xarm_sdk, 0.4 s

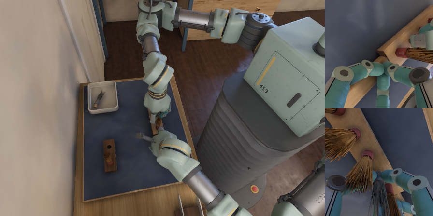R 422 -190 60, -1 0 -100, -28 96 0, 10, tips 0 -12 146, 11 6 146, -13 7 146. L 448 -104 39, -14 -57 -81, -23 -78 58, 3, tips 0 13 147, 7 3 141, -7 4 141. Base. Camera 627 188 756, -29 -48 -83, -89 45 5
right.set_servo_cartesian([422.4, -190.0, 60.2, 180.0, -0.3, -163.6])
right.set_gripper_position(61)
right.move_thumb(0.0, -12.3, 145.9)
right.move_index(10.5, 6.0, 146.2)
right.move_middle(-13.0, 7.2, 145.9)
left.set_servo_cartesian([448.0, -104.2, 38.7, 144.2, -0.9, -15.6])
left.set_gripper_position(17)
left.move_thumb(0.0, 12.7, 147.0)
left.move_index(6.6, 3.4, 141.1)
left.move_middle(-7.2, 3.7, 141.0)
base.move(0.0, 0.0, 0.0)

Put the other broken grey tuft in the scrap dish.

right.set_servo_cartesian([426.0, -190.2, 74.5, 178.6, -1.5, -163.5])
right.set_gripper_position(88)
right.move_thumb(0.0, 9.0, 132.9)
right.move_index(-17.9, -9.8, 123.9)
right.move_middle(14.8, -8.1, 125.5)
left.set_servo_cartesian([446.5, -103.4, 25.7, 144.9, -0.3, -15.6])
left.set_gripper_position(7)
left.move_thumb(0.0, 8.3, 145.4)
left.move_index(5.5, -6.9, 143.7)
left.move_middle(-5.1, -6.5, 143.8)
base.move(-0.1, 0.1, 0.0)
